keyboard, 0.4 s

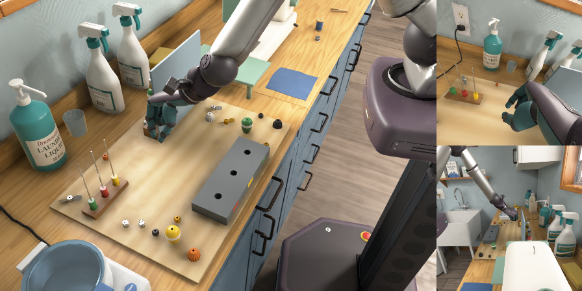R -140 608 658, -23 93 -28, -77 0 64, 2, tips 15 34 124, 16 59 124, 6 43 74, -10 40 66, -22 39 59. Base. Camera 1608, 0 70 72, 100 0 0

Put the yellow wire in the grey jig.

> a55 f27 s25 k4 e1 j3 z4
